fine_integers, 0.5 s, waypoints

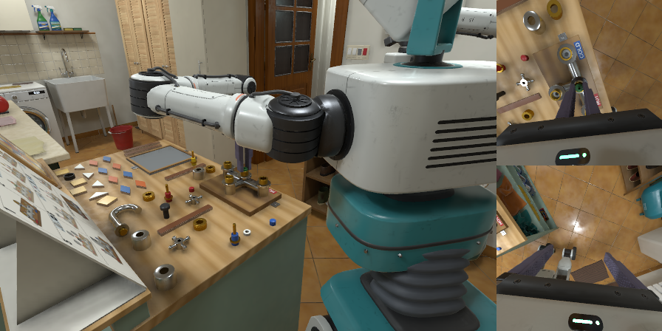R 383 -216 260, 0 0 -100, 0 -100 0, 128. L 454 256 88, 2 1 -100, 37 -93 0, 19. Base. Camera -369 389 481, 89 -16 -42, -18 -98 -2
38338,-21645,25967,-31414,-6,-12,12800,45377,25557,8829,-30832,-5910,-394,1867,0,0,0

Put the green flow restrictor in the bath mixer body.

38365,-21649,25951,-31412,-9,-14,12800,45375,25551,8721,-30841,-5909,-381,2867,7,9,4
